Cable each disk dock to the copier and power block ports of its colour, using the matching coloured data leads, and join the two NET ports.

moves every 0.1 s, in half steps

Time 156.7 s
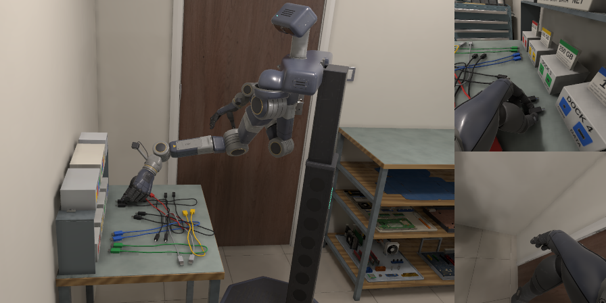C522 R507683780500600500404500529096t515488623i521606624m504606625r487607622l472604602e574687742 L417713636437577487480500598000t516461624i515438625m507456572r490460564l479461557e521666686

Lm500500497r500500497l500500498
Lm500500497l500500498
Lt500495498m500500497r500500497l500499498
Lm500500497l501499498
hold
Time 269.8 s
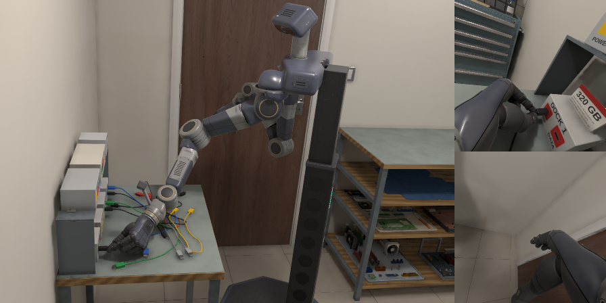C522 R506683780500600500404500529096t515488623i521606624m504606625r487607622l472604602e574687742 L428708547419554478474500596000t515461624i516445626m506456566r490457557l478458552e481649652

L533478510t501512500i499490499m500501506r500502505l501503507
L549464524500502500500t500512501i498489499r500501504
L556456540500506500500t500508501m500500502l500501504
L551454557501512496500t500502500i500497500m500500502r500500502e490452543
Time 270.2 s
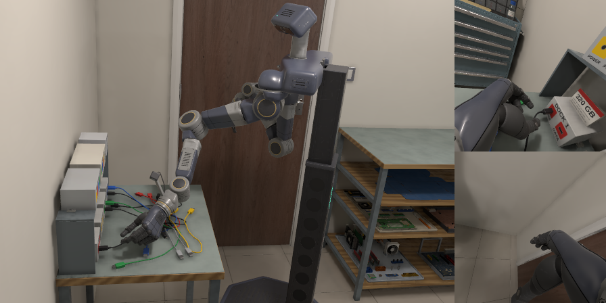C522 R507683780500600500404500529096t515488623i521606624m504606625r487607622l472604602e574687742 L438700554418555481477500597011t515472625i515434625m506457571r490459562l479461558e478643658

L545456570501520492500m500500502r500500502e494450547
L534466583501524492500i500501500m500500502r500500502l500500501e505464555
L522478591501524492500m500500502r500500502e517476564
L512486596501524492500m500500502e526484567
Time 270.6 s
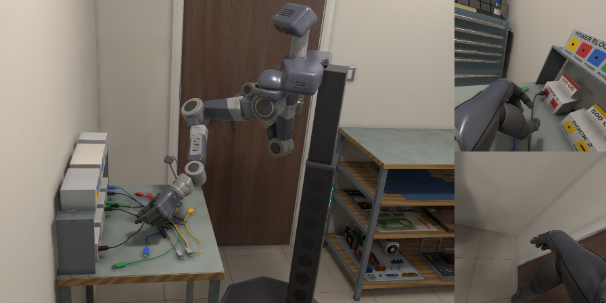C522 R506683780500600500404500529096t515488623i521606624m504606625r487607622l472604602e574687742 L444694573420560495494500600010t515471624i515435625m506457573r490459565l478461560e480634670

L505494598500524494500r500501501e533488567
L500498598500522494500r500501501
L496500597501522492500
L497502595499524491500
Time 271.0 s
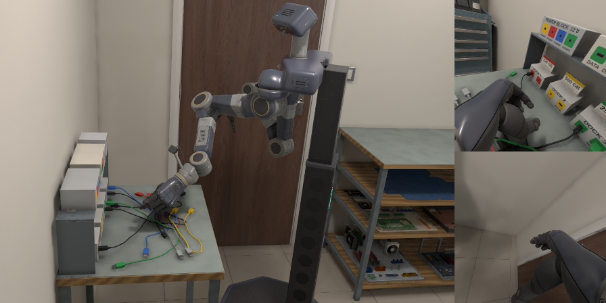C522 R506683780500600500404500529096t515488623i521606624m504606625r487607622l472604602e574686742 L444694593424564507509500600010t515471624i515435625m506457574r490460566l478461560e488631685

L499502596498524493500e545482557
L498502597498524493500
L496500597498524493500
L496500597498522493500
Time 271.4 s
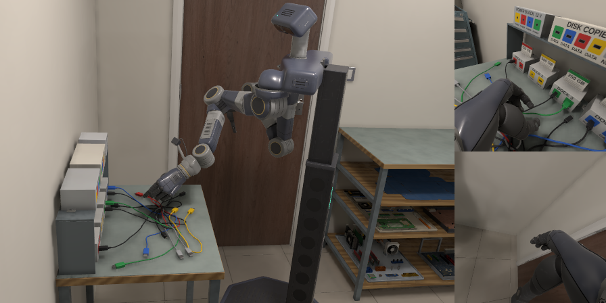C522 R506683780500600500404500529096t515488623i521606624m504606625r487607622l472604602e574686742 L444694618431569520529501596010t515471624i515435625m506457574r490460566l478461560e500627698

L496504597499522491500
L493508595499524491500e547474534
L488514591498524493500e540480525
L482524577496524494500e529496515
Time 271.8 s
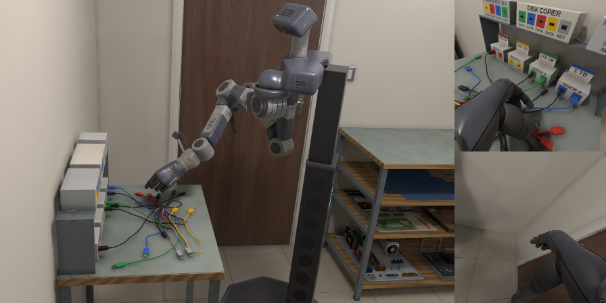C522 R507683780500600500404500529096t515488623i521606624m504606625r487607622l472604602e574687742 L442697640440574531545500589010t515471624i515435625m506457574r490460566l478461560e511622707

L479534556496522494500e513512505
L479536533498516495500e500522496
L481530516500510496500
L490516505499506497500
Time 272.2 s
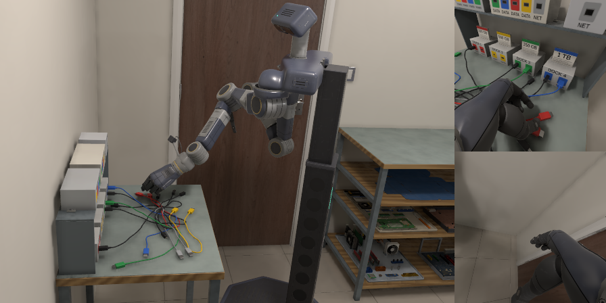C522 R506683780500600500404500529096t515488623i521606624m504606625r487607622l472604602e574687742 L437705647446577535555500584010t515471624i515435625m506457574r490460566l478461560e512625707

L498504499500502500500
hold
hold
hold
hold
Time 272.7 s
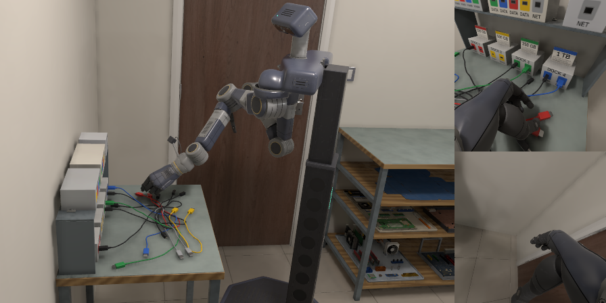C522 R507683780500600500404500529096t515488623i521606624m504606625r487607622l472604602e574687742 L437705647446576536555500583010t515471624i515435625m506457574r490460566l478461560e512626706

L501498496
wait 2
L501498498
hold
L501500498
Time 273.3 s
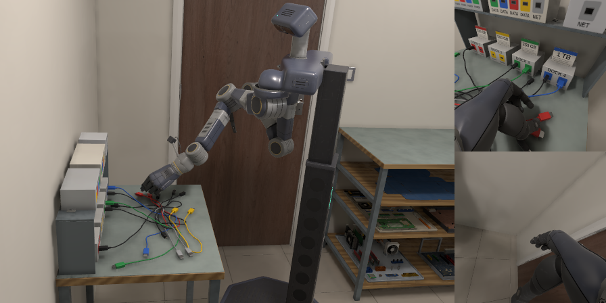C522 R507683780500600500404500529096t515488623i521606624m504606625r487607622l472604602e574687742 L437704647446576535555500583010t515471624i515435625m506457574r490460566l478461560e512626706

L495504502500502500500
L481510510500504500500
L474520514500506500500
L476532513500506500500
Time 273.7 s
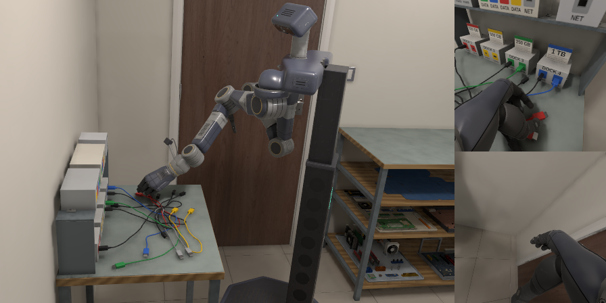C522 R507683780500600500404500529096t515488623i521606624m504606625r487607622l472604602e574687742 L433708649447576537558500581010t515471624i515435625m506457574r490460566l478461560e510628705

L484534509500504500500
L492528504
L500518500
hold
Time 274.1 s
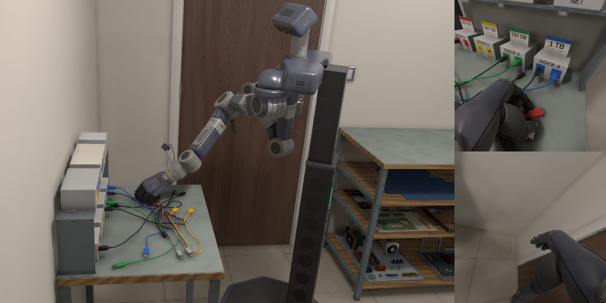C522 R507683780500600500404500529096t515488623i521606624m504606625r487607622l472604602e574687742 L431713650448576538559500581010t516471624i515435625m506457574r490460566l478461560e511633704

L502502501t499499500i500501500
Lt500492498i501509498m500500498r500500499l501500499
Lt500485495i502516495m500500497r500500497l501500497
Lt500484495i502515495m500500497
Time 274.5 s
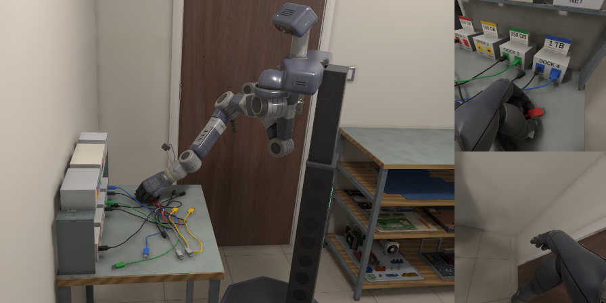C522 R507683780500600500404500529096t515488623i521606624m504606625r487607622l472604602e574687742 L431713651448576538559500581004t516467623i516440624m506457572r490460564l479461558e511633704

Lt500491498i501508498m500500497r500500497
Lt500495499i501504499m500500497r500500497l501499497
Lt500494499i501505499m500500497
Lm500500497r500500497
Lt499497499i500503499m500500497r500500497l500500498
Lt499496499i500504499m500500497l500500498
